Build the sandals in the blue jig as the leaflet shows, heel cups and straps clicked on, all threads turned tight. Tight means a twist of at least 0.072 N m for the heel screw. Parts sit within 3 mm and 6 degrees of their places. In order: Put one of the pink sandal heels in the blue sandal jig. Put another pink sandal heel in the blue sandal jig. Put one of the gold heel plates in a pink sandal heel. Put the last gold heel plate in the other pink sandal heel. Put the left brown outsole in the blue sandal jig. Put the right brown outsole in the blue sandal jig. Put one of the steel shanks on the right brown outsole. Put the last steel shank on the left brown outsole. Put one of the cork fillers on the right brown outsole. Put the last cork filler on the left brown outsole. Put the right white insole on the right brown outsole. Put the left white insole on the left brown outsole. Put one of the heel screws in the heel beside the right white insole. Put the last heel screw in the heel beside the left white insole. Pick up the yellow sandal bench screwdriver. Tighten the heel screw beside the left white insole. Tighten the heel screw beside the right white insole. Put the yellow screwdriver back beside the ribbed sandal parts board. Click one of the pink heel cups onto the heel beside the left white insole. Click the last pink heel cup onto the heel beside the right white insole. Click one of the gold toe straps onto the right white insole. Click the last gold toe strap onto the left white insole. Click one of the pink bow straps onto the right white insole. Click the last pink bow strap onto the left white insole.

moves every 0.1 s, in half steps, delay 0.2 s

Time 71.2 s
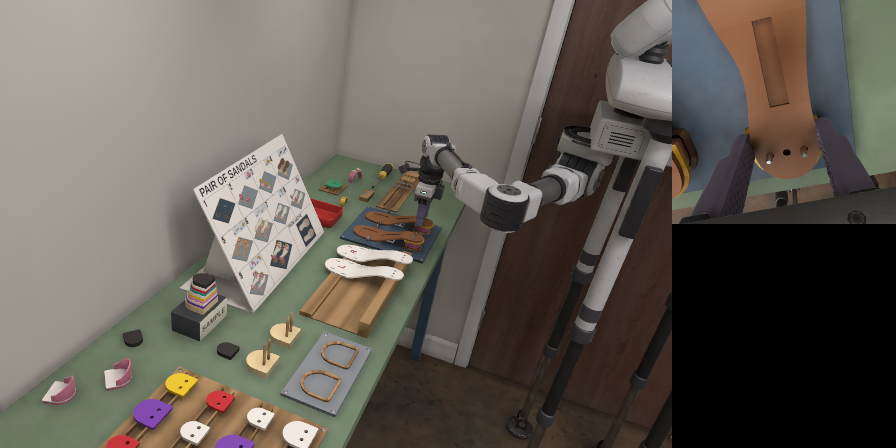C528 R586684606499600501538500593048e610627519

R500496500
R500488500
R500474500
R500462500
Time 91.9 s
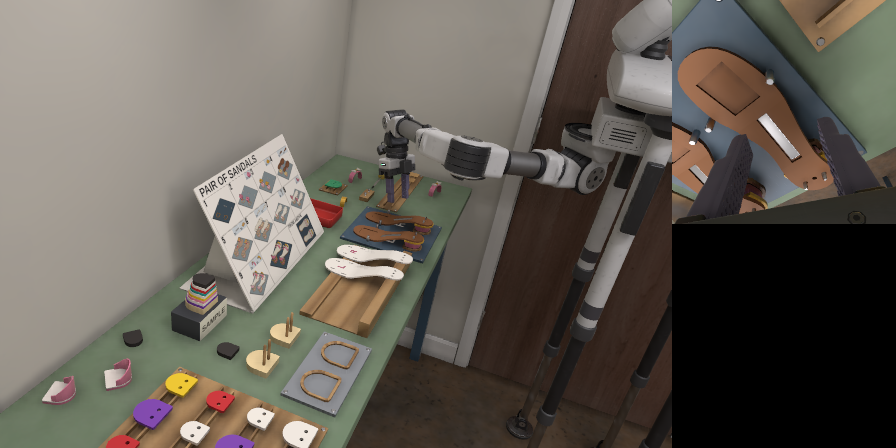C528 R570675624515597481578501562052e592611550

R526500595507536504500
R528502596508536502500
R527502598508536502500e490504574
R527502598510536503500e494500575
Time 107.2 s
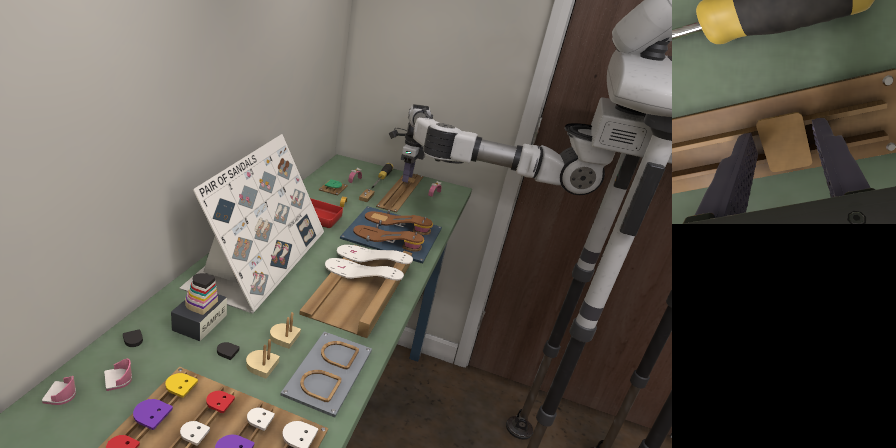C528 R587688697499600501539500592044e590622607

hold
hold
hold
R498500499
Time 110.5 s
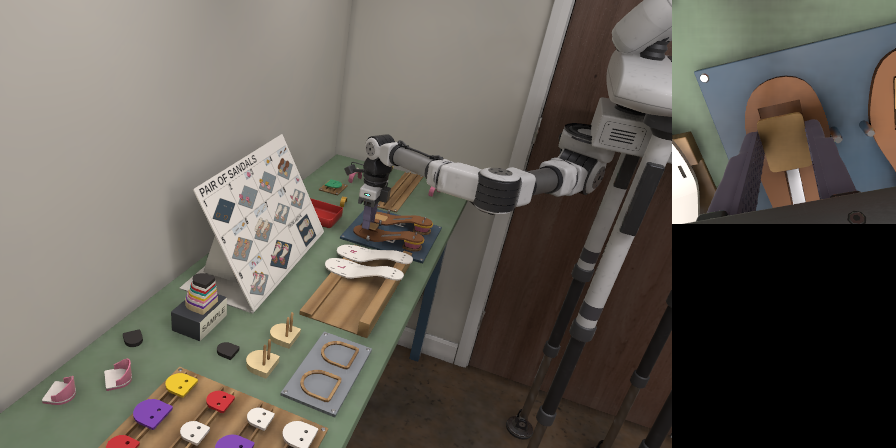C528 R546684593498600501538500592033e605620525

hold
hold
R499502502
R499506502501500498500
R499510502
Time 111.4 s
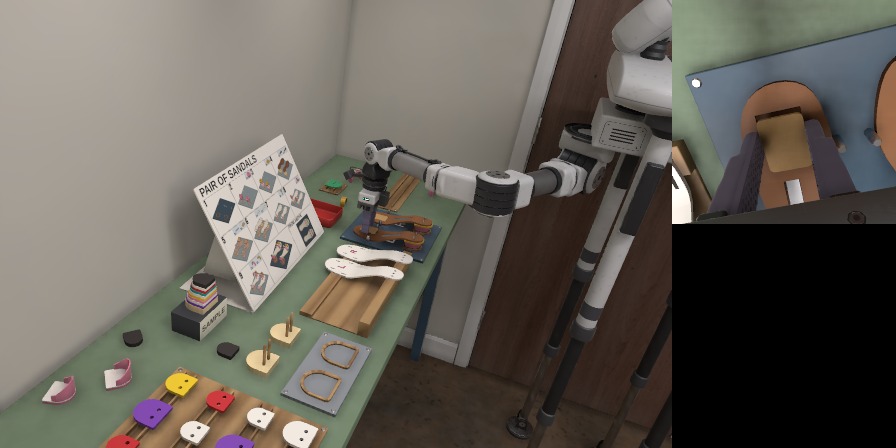C528 R546687593499600501538500592033e605622525

R500508500
hold
R500500500
hold
hold
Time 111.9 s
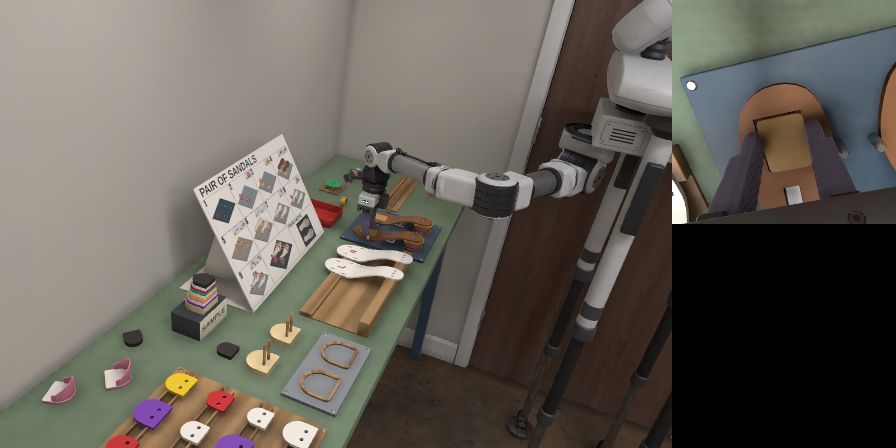C528 R546689593499600501538500592033e605623525

hold
hold
hold
R498500499500502500500
R496500499
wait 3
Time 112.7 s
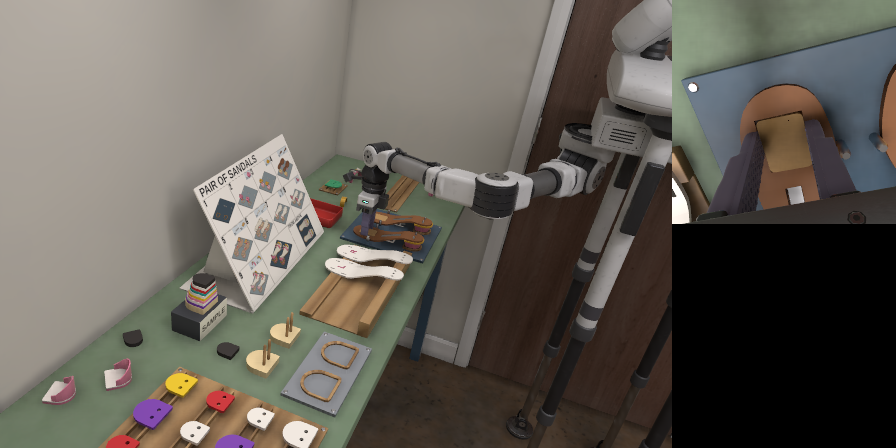C528 R545689593499600501539500592033e604623525

R500500500500500500511
hold
hold
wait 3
R500494500
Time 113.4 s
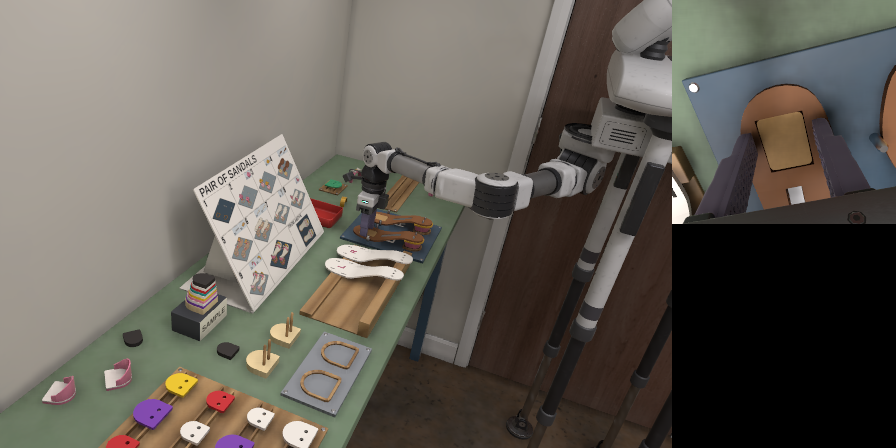C528 R545689593499600501539500592044e604623525

R500482500
R501460498
R502436494
R512434472
R527454437e543468452
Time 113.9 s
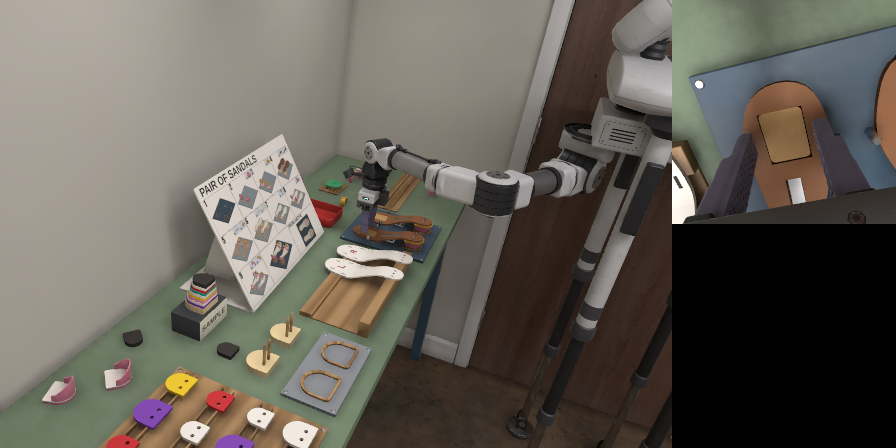C528 R545685593499600501539500592044e605621525

R537476411
R540488401
R542494400
R542496400
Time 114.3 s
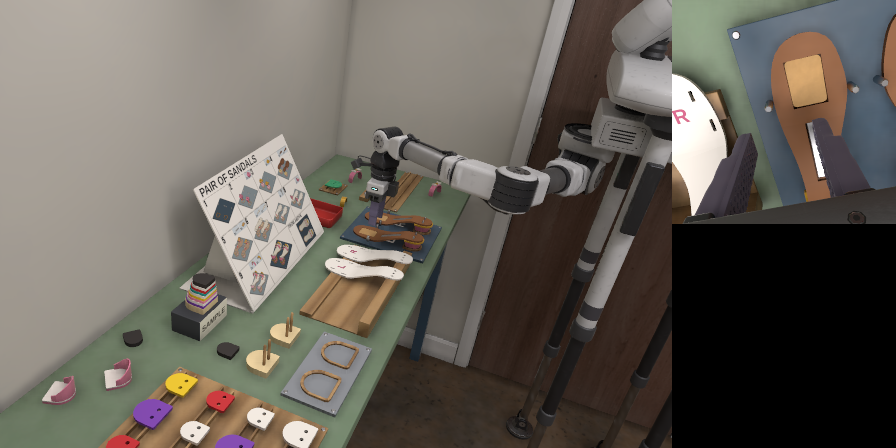C528 R550674581499600500539500592044e613615516

R541498404e576494450
R538500413
R528506433
R516512461
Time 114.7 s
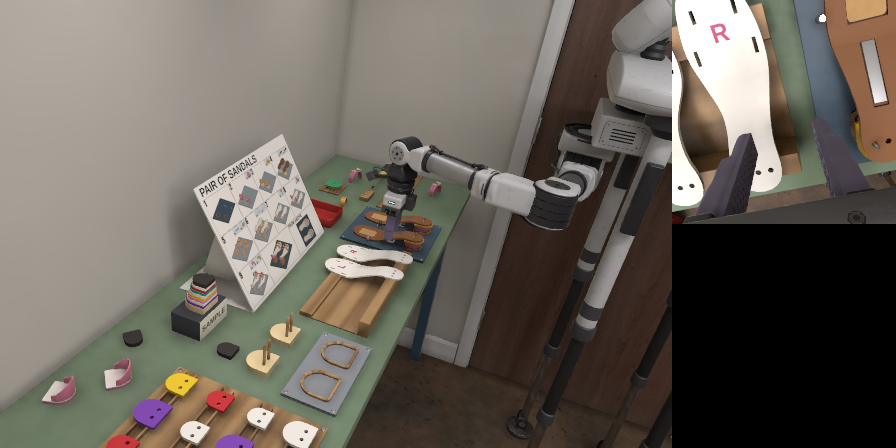C528 R559673561499600500539500592044e629615503

R508512481
R502506492
R501502496
hold
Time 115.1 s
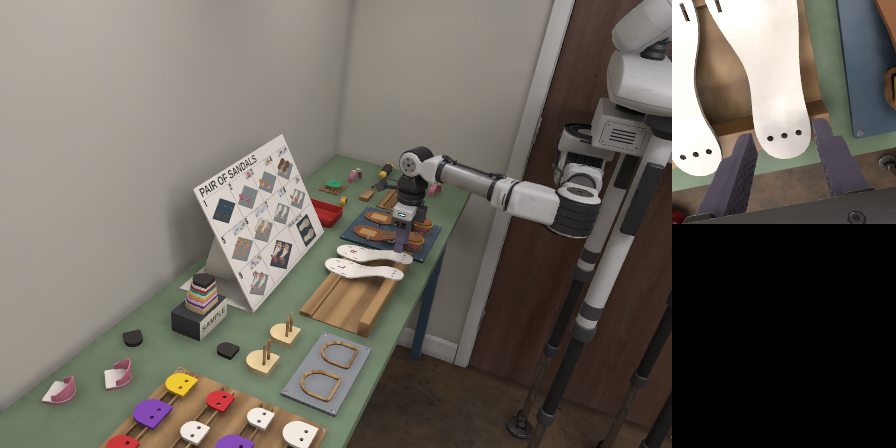C528 R564675551499600500539500592044e638616499

hold
hold
R500508500500498500508
R500518500
R500526500
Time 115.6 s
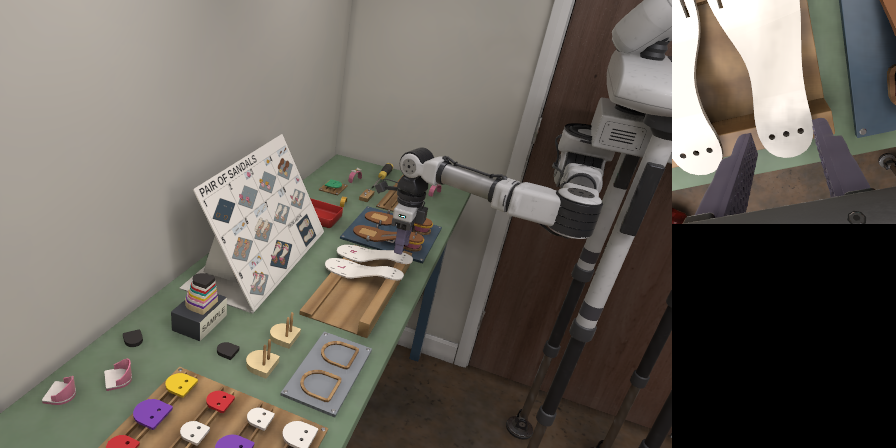C528 R564676550499600500539500592044e638616499

R500530500
R500524500
R500516500
R500508500
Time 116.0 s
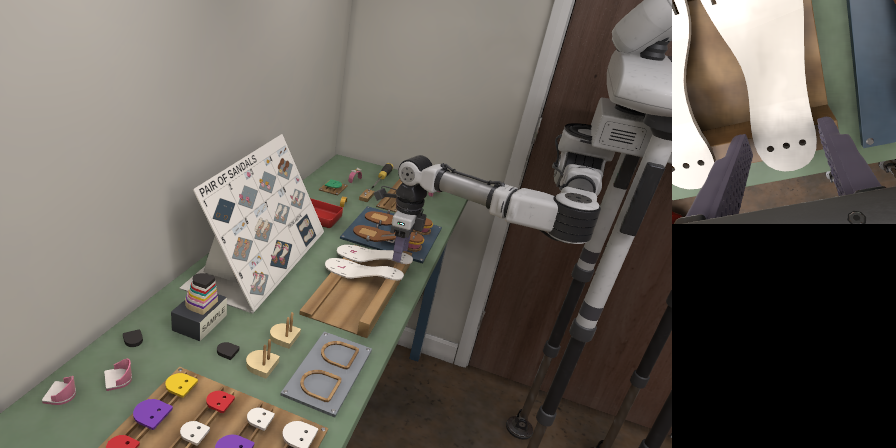C528 R564681550499600500538500592052e638619498

hold
hold
R500500500500500500489
hold
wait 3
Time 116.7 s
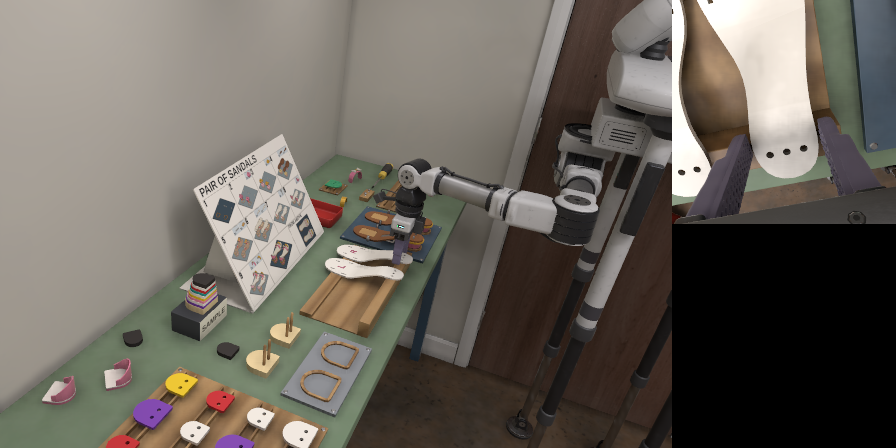C528 R564682550499600500538500592052e638621498

hold
R500494500
R500484500500500500490
R501462502e499476502
R501436504e501460502
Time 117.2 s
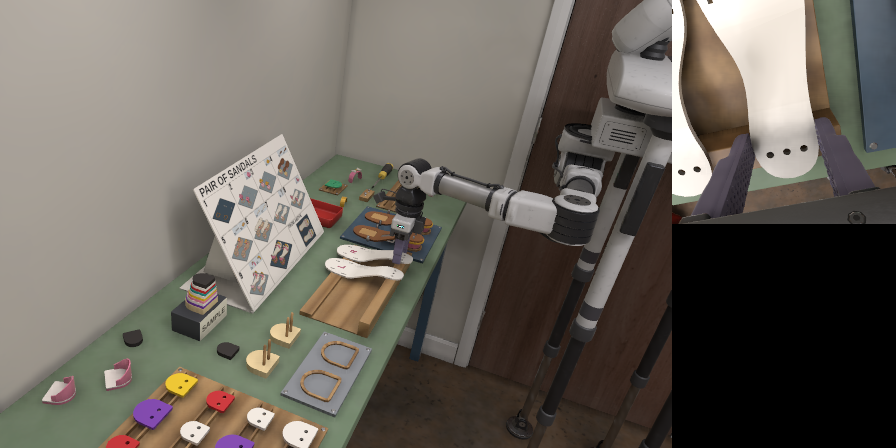C528 R564682550499600500538500592048e638620498

R509432526
R523452561
R534476588e475482513
R539490599e465488519
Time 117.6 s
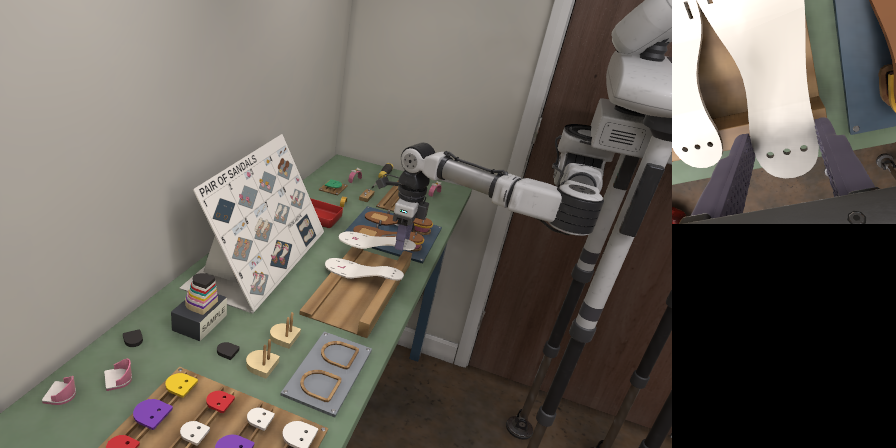C528 R565671552499600500538500592048e638614499

R541496602e460490523
R541500602e453490530
R539500599e450492533
R539498599e447490538
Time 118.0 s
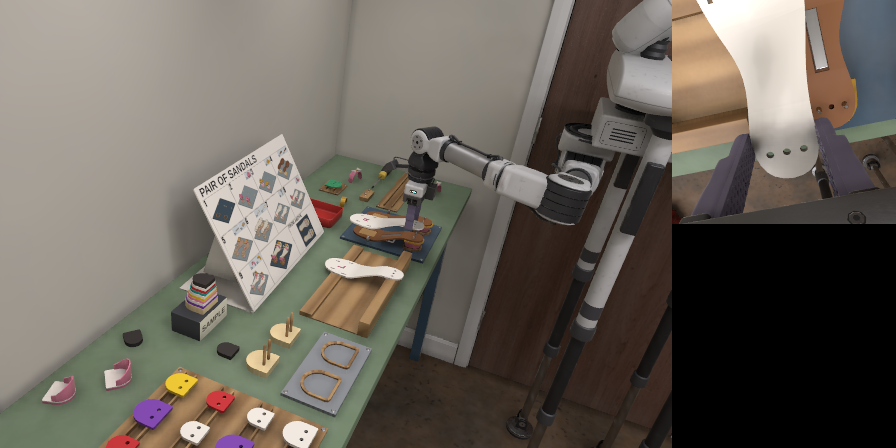C528 R573668572499600500538501592048e630611503

R539500599502500501500e442494547
R539504599e440494553
R532516583e448502547
R520534552e466510531
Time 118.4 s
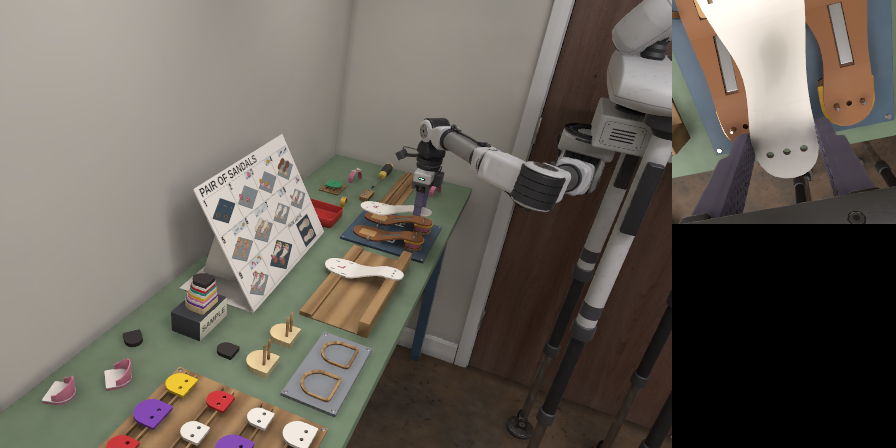C528 R581668594499600500538500592048e619609512

R512542524
R506534508
R500520500
R498510499
